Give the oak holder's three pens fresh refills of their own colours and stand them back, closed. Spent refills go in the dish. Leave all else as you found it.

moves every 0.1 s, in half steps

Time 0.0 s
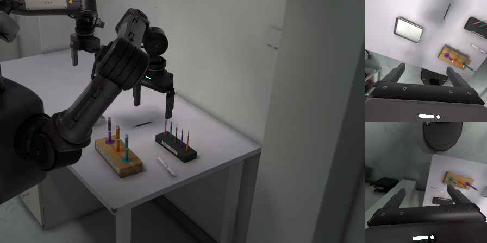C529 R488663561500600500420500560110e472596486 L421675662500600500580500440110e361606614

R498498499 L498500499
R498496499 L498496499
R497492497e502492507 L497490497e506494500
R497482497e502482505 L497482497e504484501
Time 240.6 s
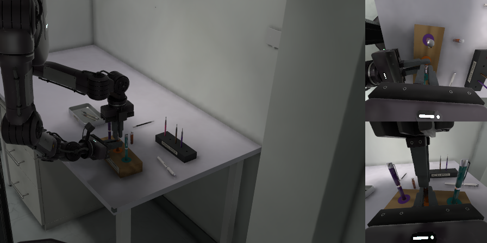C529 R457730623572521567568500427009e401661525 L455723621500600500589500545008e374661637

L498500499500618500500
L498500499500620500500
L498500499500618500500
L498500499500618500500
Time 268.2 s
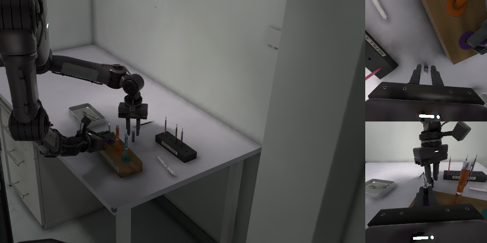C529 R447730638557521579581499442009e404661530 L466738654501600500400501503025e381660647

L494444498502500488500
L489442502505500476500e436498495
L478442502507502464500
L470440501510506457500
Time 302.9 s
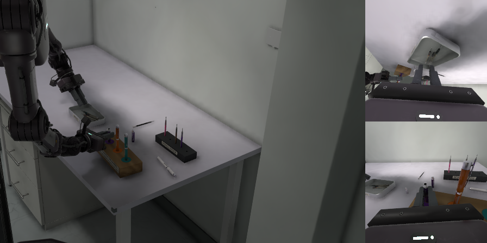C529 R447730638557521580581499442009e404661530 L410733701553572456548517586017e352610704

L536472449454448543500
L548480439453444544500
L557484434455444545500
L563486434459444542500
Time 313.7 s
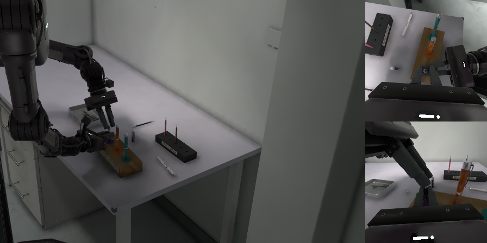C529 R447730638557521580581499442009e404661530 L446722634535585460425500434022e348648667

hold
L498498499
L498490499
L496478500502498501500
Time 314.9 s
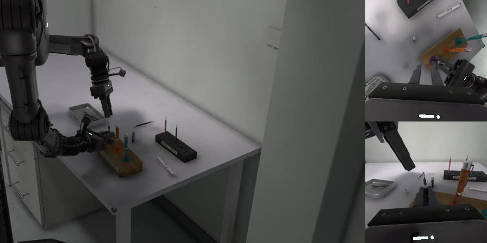C529 R447730638557521580581499442009e404661530 L443719651523594476495477403025e352650665

L491544546500412523500
L492544544501412520500
L491546541502412522500
L491546535504414525500
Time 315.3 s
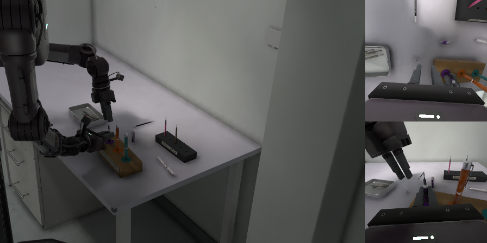C529 R447730638557521580581499442009e404661530 L441729660517598491560482422025e352654655

L491544529505420526500
L492540521505428526500
L493530512506444519500
L493518506506464513500
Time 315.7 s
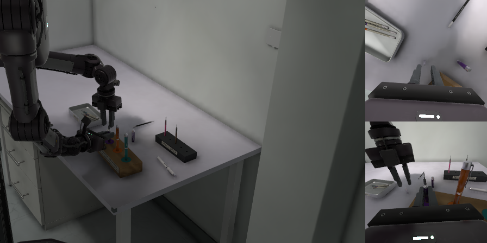C529 R447730638557521580581500442009e404661530 L440737665502600499592498460025e358657647

L495506502504484508500
hold
hold
hold
L499504497
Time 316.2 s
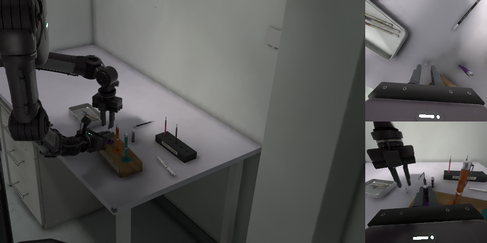C529 R447730638557521580581499442009e404661530 L440738665500600500593500464025e359658647

L499510497
L498518499
L500526500
L499530497
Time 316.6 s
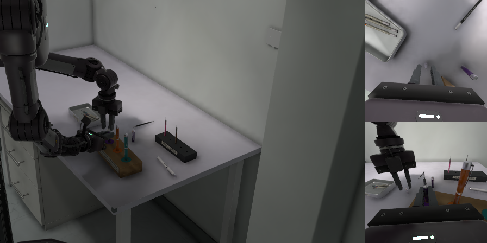C529 R447730638557521580581499442009e404661530 L440742665500600500593500464025e360657650

L499530497
L498522499
L501514498501500498475
L499506497
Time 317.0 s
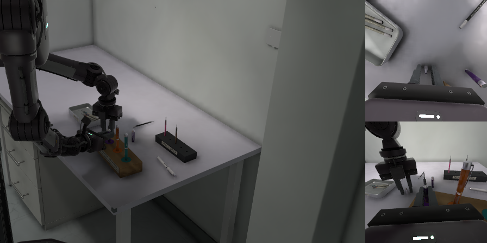C529 R447730638557521580581499442009e404661530 L440747665500600500593500464025e361657652

hold
hold
hold
hold
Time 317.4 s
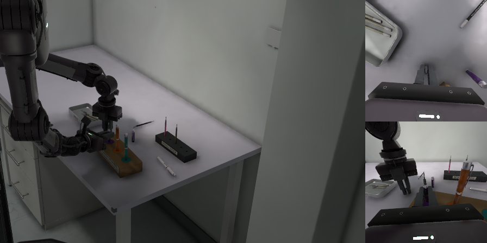C529 R447730638557521580581499442009e404661530 L440748665500600500593500464009e360657653

hold
hold
L499496497
L499488497501496498500
L499478497501492496500
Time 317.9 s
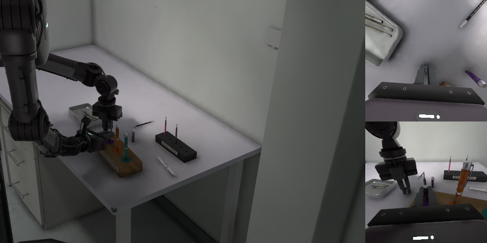C529 R447730638557521580581499442009e404661530 L440746665501600500594499465009e360657652

L500460496505480491500
L500444489510464485500
L499430480510448478500
L498424471508436478500
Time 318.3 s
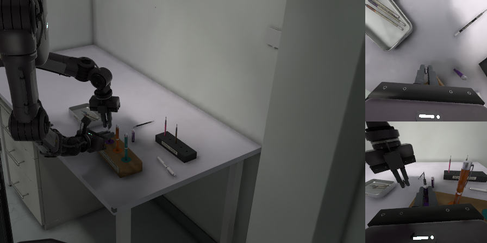C529 R447730638557521580581499442009e404661530 L440735663511599507599490489009e350654649

L500422461502430484500
L502422449493428489500
L506426438488428498500
L508434433484428503500
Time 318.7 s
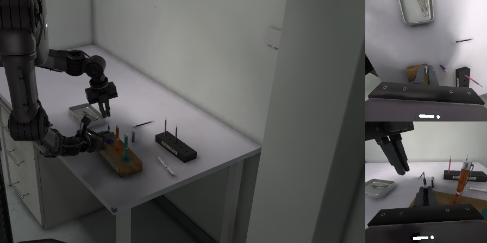C529 R447730638557521580581499442009e404661530 L440718653513599511589483542009e344651646

L512446434483424504500
L512462438485420507500
L513484447486420508500e542518501
L512504457489426507500
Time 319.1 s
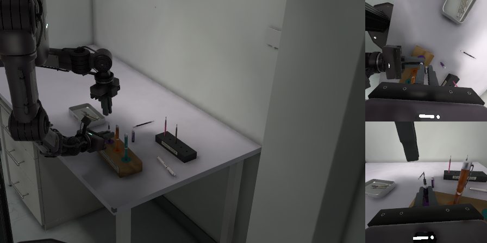C529 R447730638557521580581500442009e404661530 L444710640504600504550494587009e352655646

L509514471492444505500
L504514482494464504500
L501508492497484503500
hold
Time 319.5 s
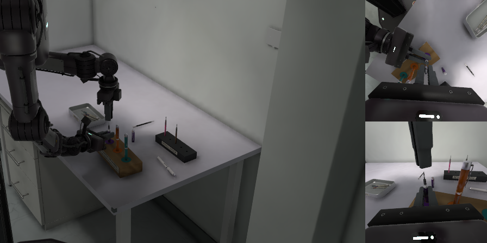C529 R447730638557521580581500442009e404661530 L445713635500600500522500598009e356657643

hold
L499500497501500498500
hold
L498500499
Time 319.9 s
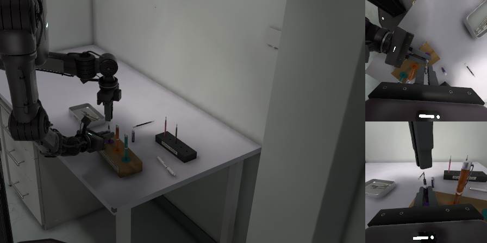C529 R447730638557521580581500442009e404661530 L445713635500600500522500598009e356657643

L500504500500500500500
L500508500
L500510500
L498510499
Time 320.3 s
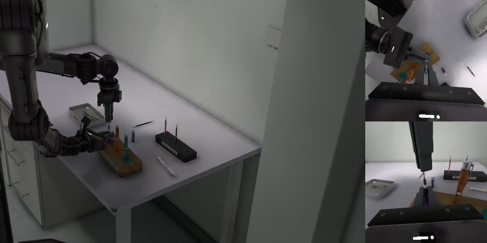C529 R447730638557521580581500442009e404661530 L445715636500600500521500598009e356657642

L499508497
L499508497
L498508499
L498508499
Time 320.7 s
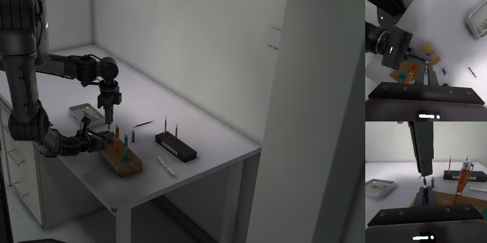C529 R447730638557521580581500442009e404661530 L445717636500600500522500598009e356657642

L499510497
L499510497
L498508499
L498508499
